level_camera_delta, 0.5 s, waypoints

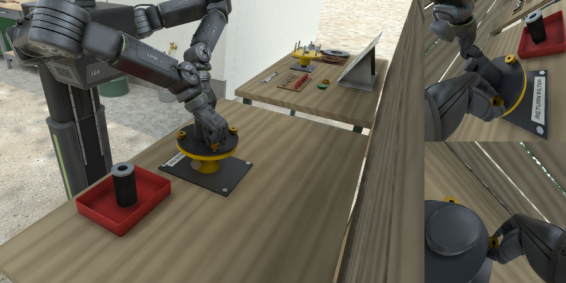R 24 433 715, -1 100 1, 92 1 -40, 11, tips 12 23 104, 12 56 105, 6 37 53, -8 34 48, -18 34 44. L -21 434 872, 0 100 2, -30 -2 95, 10, tips 14 -24 104, 13 -57 105, 6 -38 53, -8 -37 47, -18 -35 43. Base. Camera 572, 2 51 86, 100 -4 0

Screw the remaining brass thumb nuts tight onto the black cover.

R500497500499571499489t502513496i502484495m500500500r500500501l500500500 L504497501497570501490t498486496i503517495r500500500l500500500 B500500500
